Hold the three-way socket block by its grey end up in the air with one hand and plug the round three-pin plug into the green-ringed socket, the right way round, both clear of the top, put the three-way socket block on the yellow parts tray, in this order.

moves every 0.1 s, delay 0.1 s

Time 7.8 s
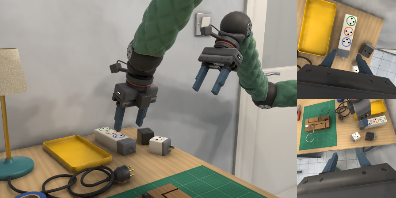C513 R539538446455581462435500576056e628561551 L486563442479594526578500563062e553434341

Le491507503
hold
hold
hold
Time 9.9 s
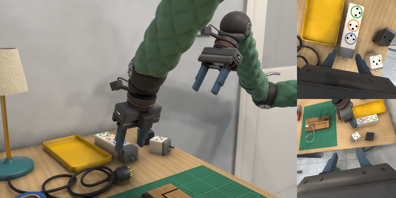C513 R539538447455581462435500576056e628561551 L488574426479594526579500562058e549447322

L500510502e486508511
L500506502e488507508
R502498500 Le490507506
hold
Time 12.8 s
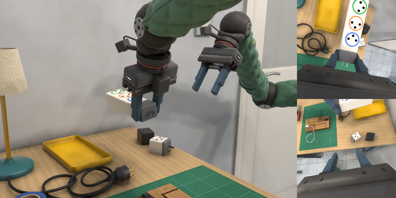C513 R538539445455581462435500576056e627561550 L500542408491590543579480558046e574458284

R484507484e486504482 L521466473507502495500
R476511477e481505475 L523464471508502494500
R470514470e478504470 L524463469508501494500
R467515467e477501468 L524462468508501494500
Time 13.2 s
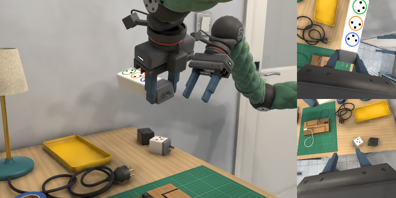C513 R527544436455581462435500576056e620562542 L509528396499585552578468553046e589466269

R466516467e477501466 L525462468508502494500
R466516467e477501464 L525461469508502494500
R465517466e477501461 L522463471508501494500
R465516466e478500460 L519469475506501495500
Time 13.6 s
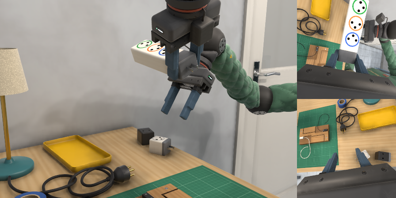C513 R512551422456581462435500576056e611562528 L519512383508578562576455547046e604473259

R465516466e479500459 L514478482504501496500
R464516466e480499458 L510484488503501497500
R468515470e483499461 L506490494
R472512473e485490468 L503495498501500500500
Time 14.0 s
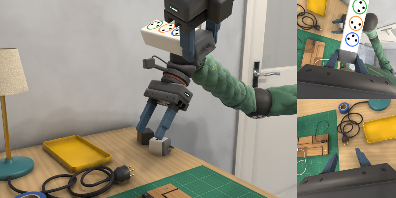C513 R496559407456581462435501576056e603561512 L523506377512575565575450544046e610476256

R481507481e489482481
R488504487e492483487
R495501494
hold
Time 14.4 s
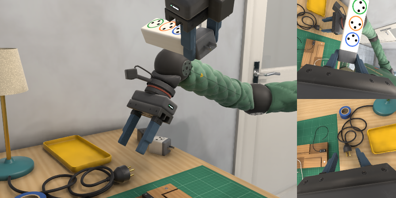C513 R490562401455581462435500576056e600555507 L523506377512575565575450544046e610475256

hold
R501498500
hold
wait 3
R500502499
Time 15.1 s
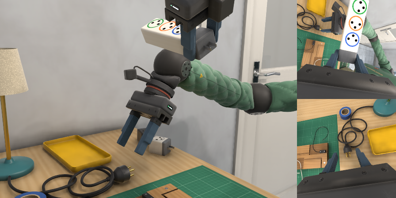C513 R489562401455581462435500576056e600555507 L523506377512575566575450544046e610476256

R499507498
R497513496
R495517495
R494518493
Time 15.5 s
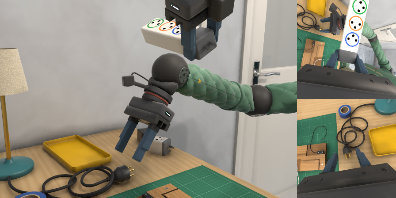C513 R487568400455581462435500576056e600558506 L523506377512575565575450544046e610476256

R494517493e496499489
R495515495501501500500e496490493
R497512496e496491493
R498508497500500500500e497495493
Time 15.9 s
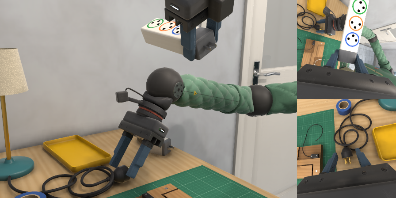C513 R485575397455581463436500577056e599555504 L523506377512575565575450544046e610476256

R499506498e497497493
Re498497495
R501499500 L502498501
hold
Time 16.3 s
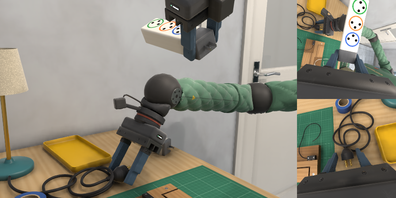C513 R484578397455581463436500577056e599554504 L523506377512575566575450544046e610476256

R502498500500500500460
R502498500500500500460
R501498500500500501460
R501498500500500501465
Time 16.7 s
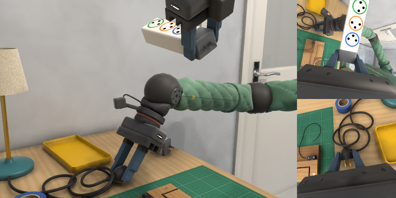C513 R484577397455581463436500577034e599554504 L523506377512575566575450544046e610476256

R502498500500500500500
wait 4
R500493504 L505499499
R499488508 L509501499
R500480512499499500500 L511503502
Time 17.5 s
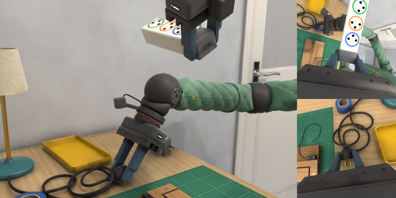C513 R483576398455581463436500577034e599553505 L524506377512575566575450544046e611476256

R503473513497499501500 L512506505
R504466515495498502500 L512509508
R504462515492496503500 L512511509
R504462513488495503500 L511511510
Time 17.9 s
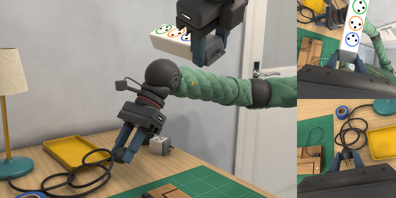C513 R484565404455578457434503575034e601551511 L528510379512575566575450544046e613476256

R505462510485494504500 L510511511
R505462510483493505500 L509512512e492498502
R506462509483492505500 L509512512
R507462510483493505500 L509512513
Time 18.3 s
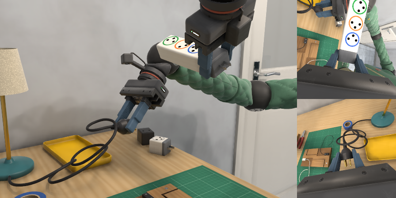C513 R486549408455564437427514567034e604557517 L532516384512575565575450544046e612475256

R507462509483493505500 L508511513
R508461508483493505500e501522492 L507512514
R509461508484493505500e502515496 L506512514
R510461508483492505500e502508500 L506512514
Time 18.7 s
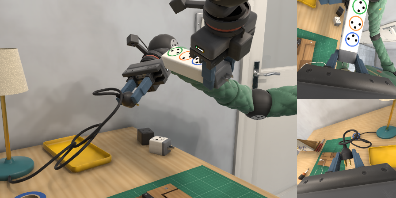C513 R488533412459543420419523554034e607565518 L534522390512575565575450544046e608475257

R511461508483492505500e501509497 L505510514
R512461508483493504500e501508497 L503508511
R513460508483493504500e500509494 L501506509
R513461507483493505500e499511491 L499502506
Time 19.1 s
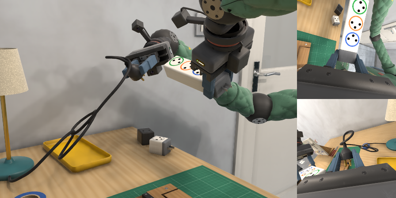C513 R492517416466520408412529539034e608568519 L535527395512575565575450544046e604474259

R514462506483493505500e499509492 L498500504
R515466505484493505500e499510490 L497499504
R517473504486494504500e500512491 L497499504
R517487501489495503500e502512496 L496500504
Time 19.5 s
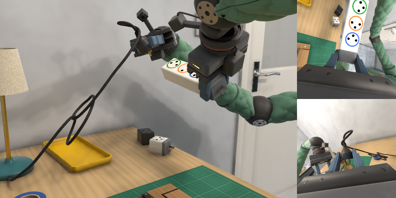C513 R498503418475496403407530523034e609572518 L534528398512575565575450544046e601474260

R517497499492497503500 L495499505
R516508496496498502500 L495498505
R514513495 L495498505
R512511495499499500500 L496498504
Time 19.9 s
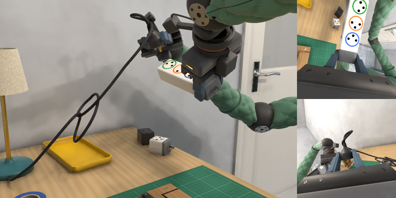C513 R504504417479487403406529517034e612578519 L531528400512575565575450544046e597474261

R509508496 L498499503
R506503497 L500498501
hold
L501498500
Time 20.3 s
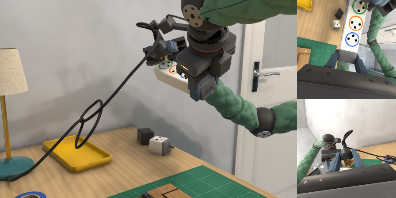C513 R506507416479486403406529516034e613581519 L530528401512575565575450544046e596474261

hold
hold
hold
R502499501501504503500
R501500503502507504500
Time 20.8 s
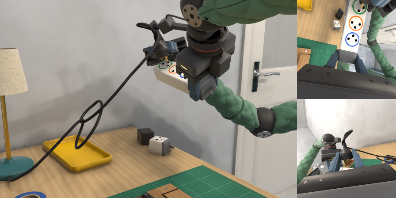C513 R506507416479486403406529517034e613581520 L529529401512575565575450544046e596474262

R502502504501505503500
R504502502
R503502501
R503502502
